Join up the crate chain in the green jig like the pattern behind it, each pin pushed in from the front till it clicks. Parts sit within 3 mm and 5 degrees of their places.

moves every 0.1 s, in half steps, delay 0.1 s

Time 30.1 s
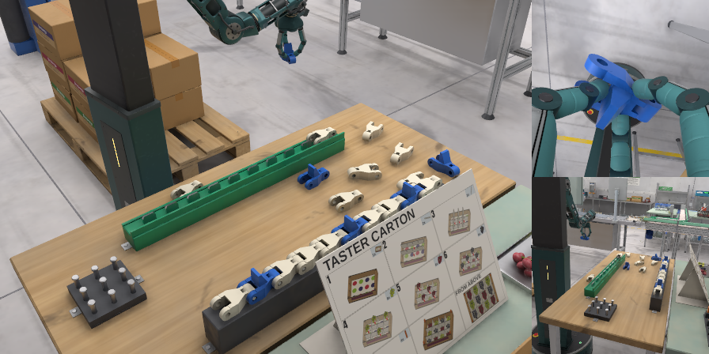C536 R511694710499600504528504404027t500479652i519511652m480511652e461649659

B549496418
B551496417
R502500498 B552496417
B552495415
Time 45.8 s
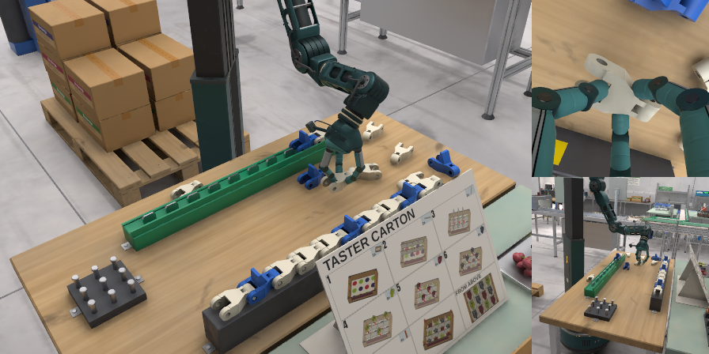C536 R533704539496600497587504549027t500479652i519511652m481511652e519650605

R422466576502492502500
R424472574502492502500
R426476574500492502500
R428482574500492502500
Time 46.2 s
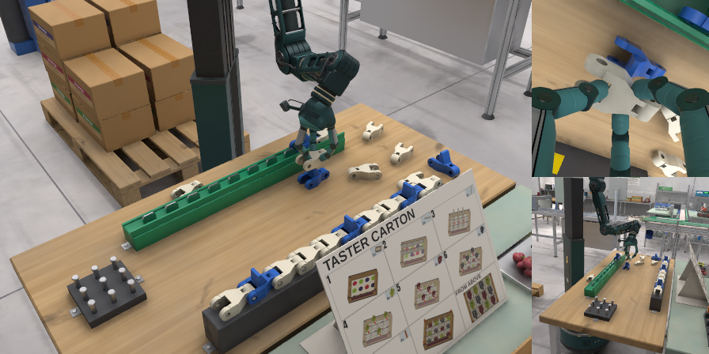C536 R517697555496600498584505554027t500479652i519511652m481511652e508658621

R432492578502492500500
R442500579502492500500
R460506563500494498500
R477510541
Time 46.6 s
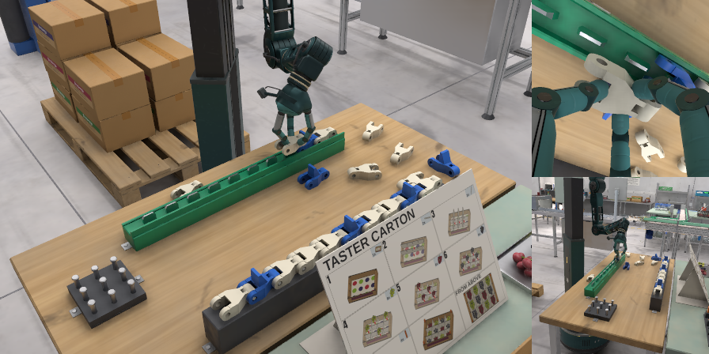C536 R504695571496600498580504559027t500479652i519511652m481511652e499662638

R492508520
hold
hold
R500500498
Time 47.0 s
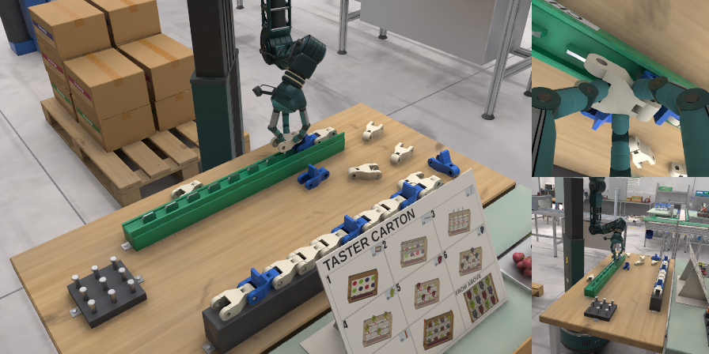C536 R502697575497600497580504560027t500479652i519511652m481511652e496662645

R500500500500498500500
R500502502
R502504504500498498500
R504506504
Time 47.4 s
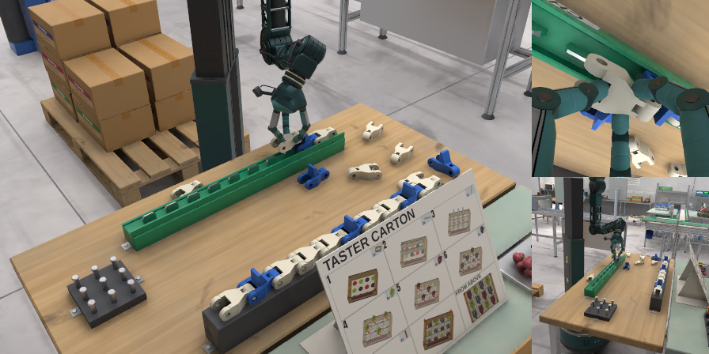C536 R502697575497600497580504560027t500479652i519511652m481511652e496662645

R504508502502498498500
R502510502
R500510500
R500518500
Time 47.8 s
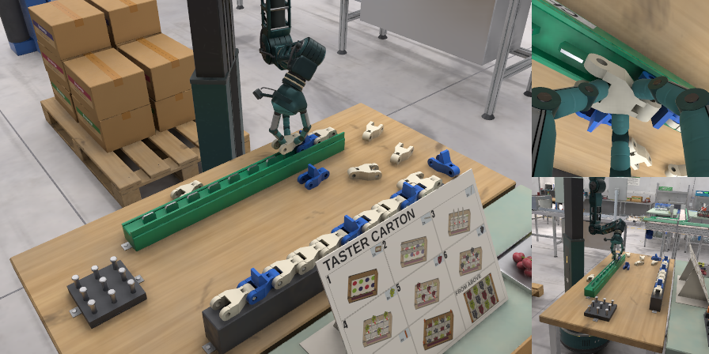C536 R502699575498600498579502561027t500479652i519511652m481511652e496662646

R500524500
R500528500
R500528500
R500522500
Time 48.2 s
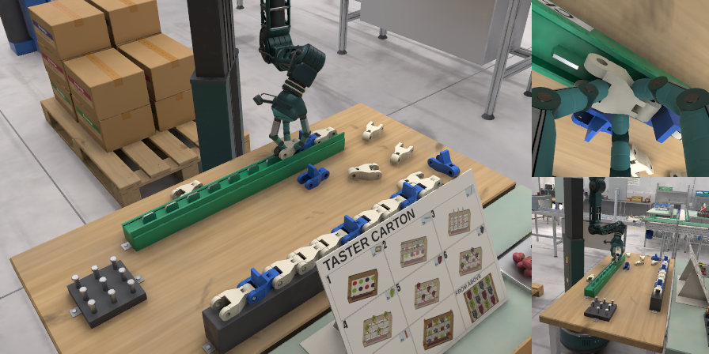C536 R502704575498600499579502561027t500479652i519511652m481511652e496662647

R500514500
hold
R500502500
hold
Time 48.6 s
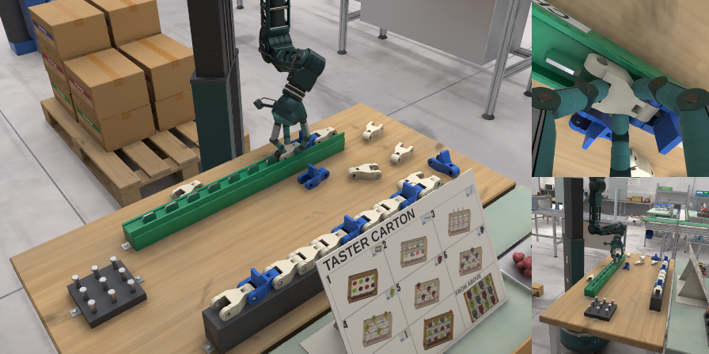C536 R503706575498600498579502561027t500479652i519511652m481511652e495662648

hold
Rt500506498i491495497m509495497
Rt500499500i499500500m501500500
Ri501500500m499500500
Rt500498500i501501500m499501500
Rt500498500i502501500m498501500
Rt500497500i502501500m497502500
Rt500493500i507504499m492504500
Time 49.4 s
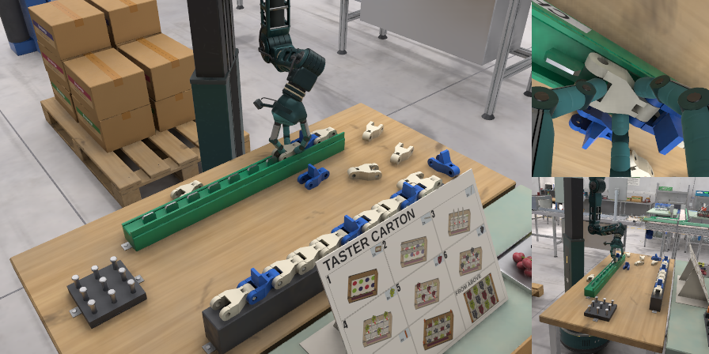C536 R502706575498600498579502561032t500476652i521512653m480512652e495662648

Ri508504499m491505500
Ri505503500m491505501
Rm491505501
R502496500m491505502
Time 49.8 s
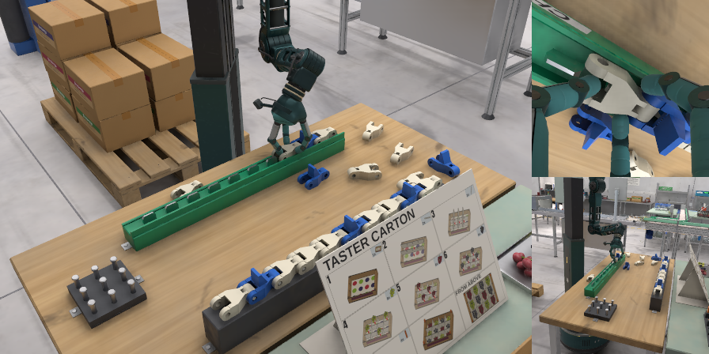C536 R502706575498600498579502561044t500469652i528516652m476514651e495662648

R502488498m491505502
R504474496500502500500
R506456490500506500500m502499500
R517456478500512498500m505497500
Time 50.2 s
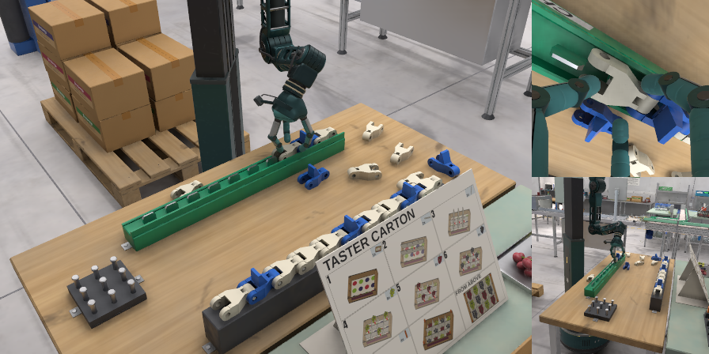C536 R503704575498600498579502561050t500469652i528516652m468519653e496662647

R531474459498522496500
R545496443498530494500
R554510433500536492500
R556516431500538492500
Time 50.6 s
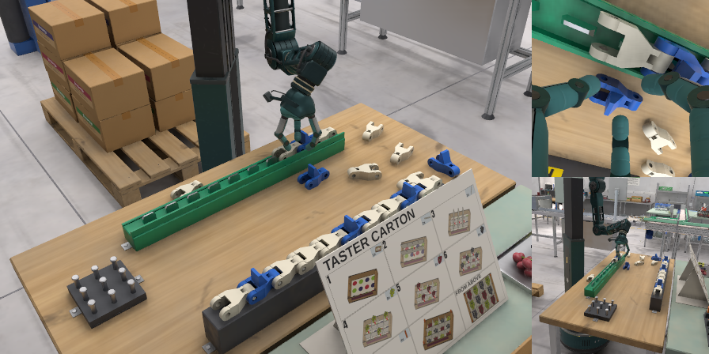C536 R510698566501600497589500546046t500469652i528516652m472516653e500662636

R558520435498538492500
R557522439498538494500
R555526443498538494500
R555528445498538494500
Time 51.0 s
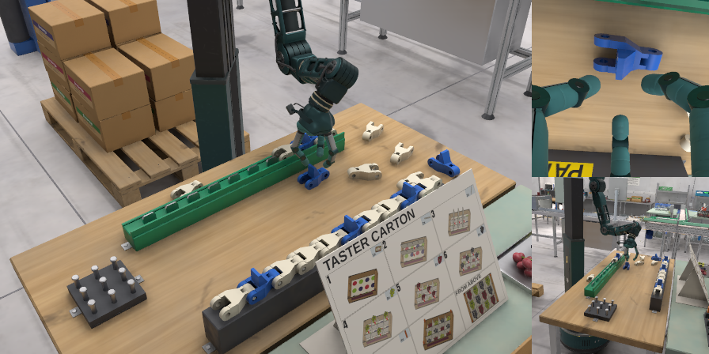C536 R522703552505600496598496520046t500469652i528516652m473516653e508658619

R555530451498538492500
R555528457498538494500
R553526467500538496500
R551520475500538496500
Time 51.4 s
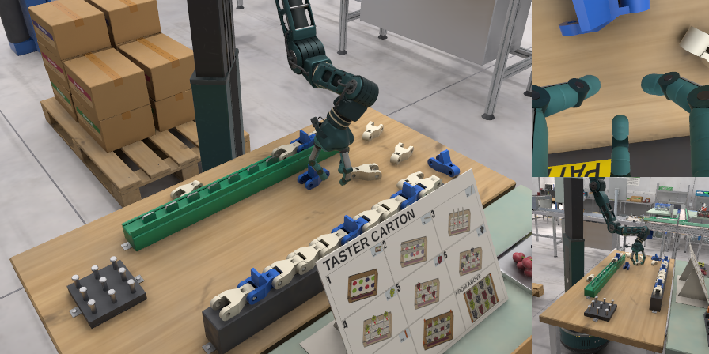C536 R534709542508599493599492492046t500469652i528516652m473516653e516651605

R550516481500540496500
R550510487500540496500
R550506493502540496500
R548502499502538498500
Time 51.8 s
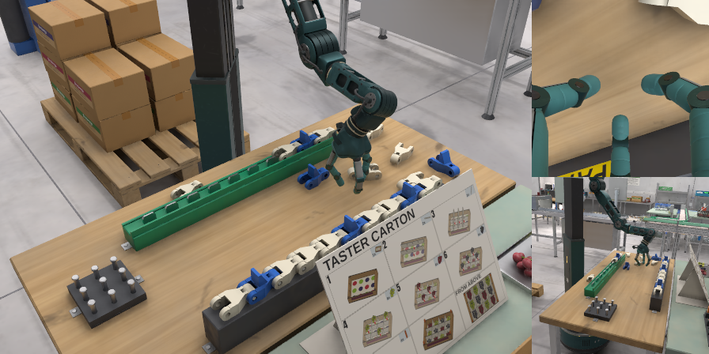C536 R544712539508599492593490465046t500469652i528516652m473516653e524643595

R546498503502538498500
R546496507502538498500
R544494511502538498500
R542492515502538498500
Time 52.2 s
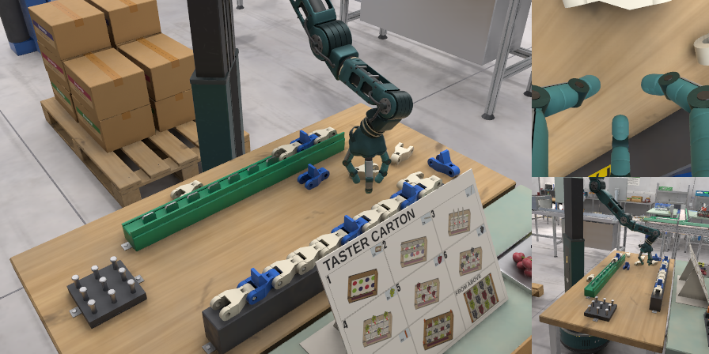C536 R554712540506599491580489440046t500469652i528516652m473516653e531634589

R542490519502538498500
R542490521504540498500
R539492523504540498500
R539494525504540498500
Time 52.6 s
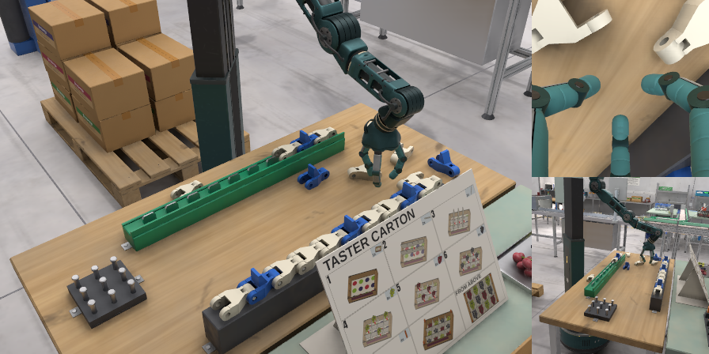C536 R563710544505600491559490420046t500469652i528516652m473516653e535628586

R537494529504538500500
R535496531504538500500
R535498533504540500500
R533502535504540498500
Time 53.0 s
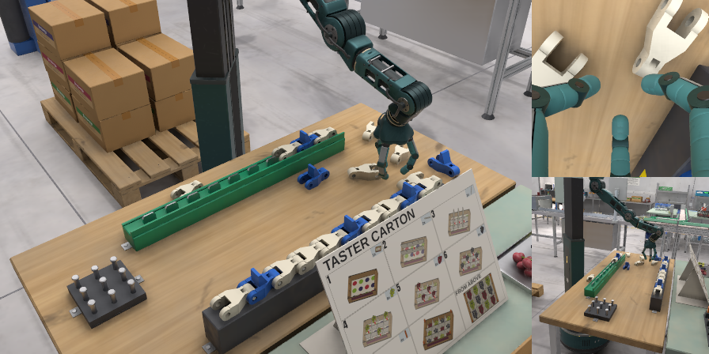C536 R570709550502600493535492407046t500469652i528516652m473516653e538627587

R531502537504538498500
R527502541506538500500
R525500541506538500500
R523500543504540498500
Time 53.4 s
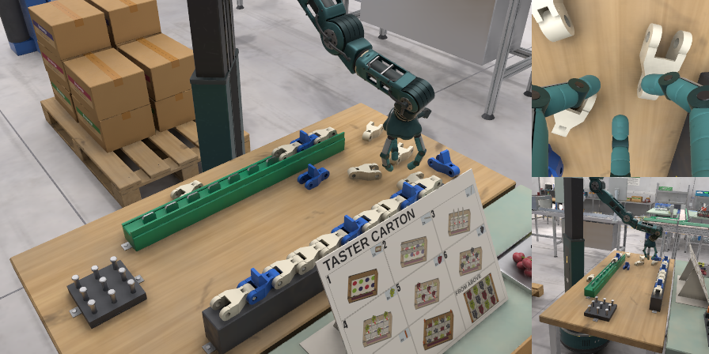C536 R577709558501600496507496400046t500469652i528516652m473516653e538631591

R521498547504540498500
R517496550504538498500
R515492550506538498500
R513492552506540498500
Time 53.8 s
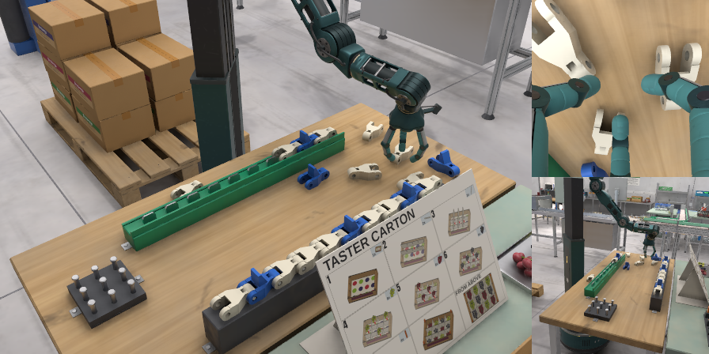C536 R581709566501600498483498402046t500469652i528516652m473516653e535640599

R513490554506540500500
R509490554504538500500
R507488552504536498500
R505490544504532498500
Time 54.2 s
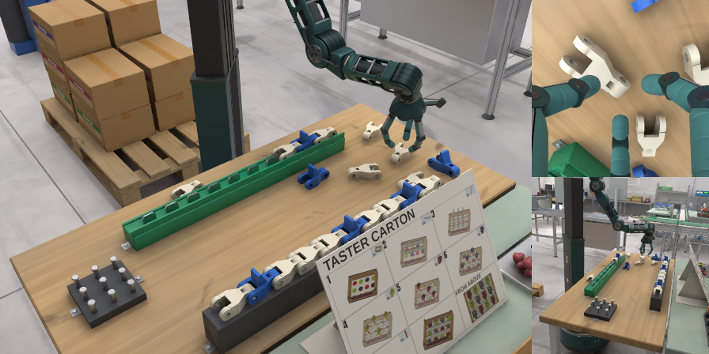C536 R584706579501600501453502412046t500469652i528516652m473516653e530648609

R503492532504522498500
R504496518502512500500
R502498508
hold
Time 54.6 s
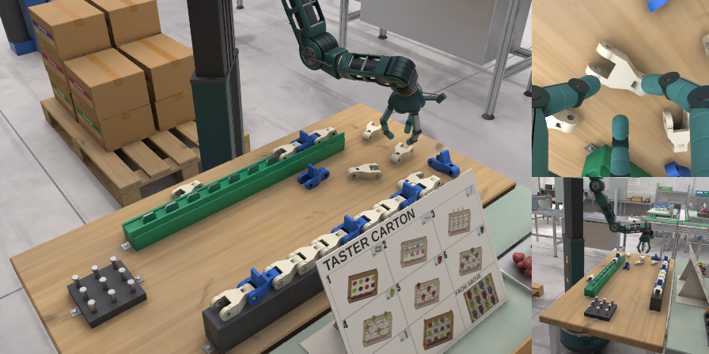C536 R584705585502600503441504419046t500469652i528516652m473516653e526652615

hold
R500510498
R500522498
R498540498500502500500
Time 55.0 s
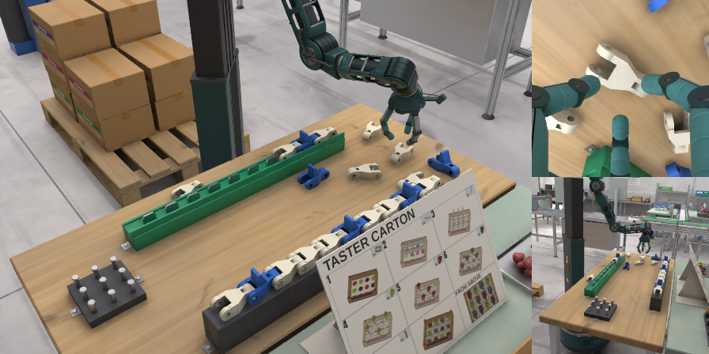C536 R584706585502600503441504419046t500469652i528516652m473516653e526652615

R500550498
R500546498
R500534498500500498500
R500522500
